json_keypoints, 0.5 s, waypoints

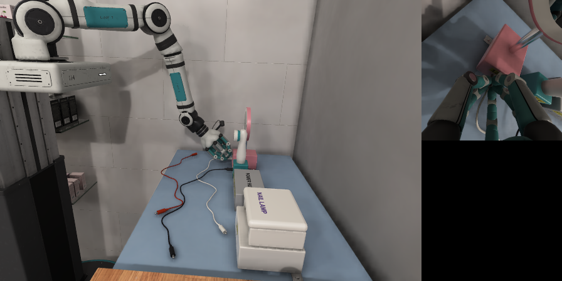R 638 304 45, 72 -1 -69, -22 -95 -22, 8, tips 0 -12 145, 10 -4 145, 5 8 144, -8 12 146, -14 -6 146. Base. Camera 610 -740 467, -4 95 -32, 100 6 4
{"arm": {"points": [551.9, 305.1, 127.7, 641.6, 317.5, 47.7, 635.4, 291.0, 41.5], "thumb": [0.0, -12.5, 144.8], "index": [10.5, -3.7, 144.8], "middle": [4.6, 7.8, 144.3], "ring": [-7.9, 12.0, 146.2], "little": [-13.6, -6.0, 146.3]}, "base": [0.0, 0.0, 0.000]}

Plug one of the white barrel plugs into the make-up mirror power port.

{"arm": {"points": [543.6, 305.4, 132.7, 635.4, 324.6, 54.9, 626.1, 284.4, 45.5], "thumb": [0.0, -19.7, 146.8], "index": [18.5, -6.2, 146.7], "middle": [11.6, 16.0, 146.8], "ring": [-11.1, 15.8, 147.0], "little": [-18.8, -6.3, 146.5]}}
